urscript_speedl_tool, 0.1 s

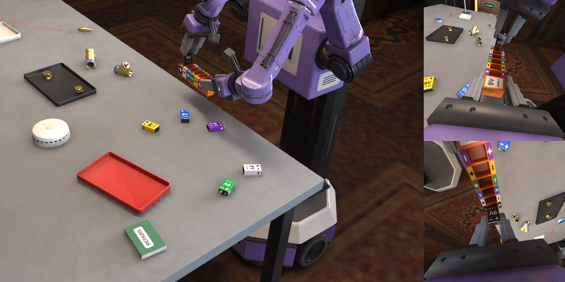R -30 693 1382, -32 92 24, -82 -14 -55, 25. L 40 739 1273, -54 41 74, 81 0 59, 44. Camera 853, 3 60 80, 100 -6 0

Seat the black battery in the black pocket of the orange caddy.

speedl(in_tool([0.029, 0.019, 0.005, 0.22, -0.42, -0.15]), a=5) # right
rq_move(222) # right
speedl(in_tool([0.000, 0.000, 0.000, 0.00, 0.00, 0.00]), a=5) # left
rq_move(174) # left
